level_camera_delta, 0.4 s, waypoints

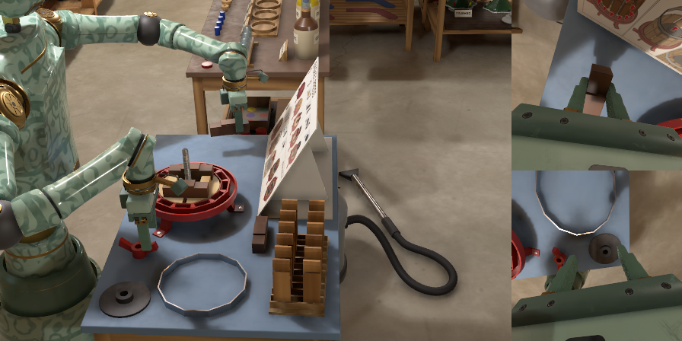R -268 937 1250, 0 100 2, -3 2 -100, 66. L -95 1027 1881, 1 100 0, 16 0 -99, 30. Base. Camera 1915, -2 53 85, 100 4 0

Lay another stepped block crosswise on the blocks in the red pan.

R590505576499504499500 L433461405499436501470 B500500501
